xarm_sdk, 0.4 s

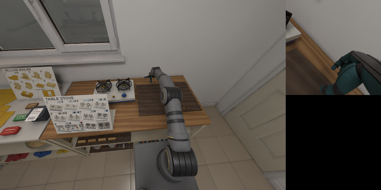R 727 8 156, 7 0 -100, 100 0 7, 28, tips 13 11 104, 13 67 105, 5 37 62. Base. Head -6 49. Camera 18 153 754, 66 -7 -75, -10 -100 0
arm.set_servo_cartesian([727.5, 8.5, 155.9, 175.8, 0.0, 89.9])
arm.set_gripper_position(296)
arm.move_thumb(12.7, 11.3, 104.4)
arm.move_index(13.1, 67.2, 105.2)
arm.move_middle(4.8, 36.8, 62.1)
base.move(0.0, 0.0, 0.0)
head.move(-5.7, 48.8)

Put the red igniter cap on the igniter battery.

arm.set_servo_cartesian([727.5, 7.8, 155.8, 175.8, -0.1, 89.9])
arm.set_gripper_position(298)
arm.move_thumb(12.7, 11.2, 104.4)
arm.move_index(13.1, 66.9, 105.2)
arm.move_middle(4.7, 36.8, 61.9)
base.move(27.8, -111.2, -0.2)
head.move(-5.7, 48.7)
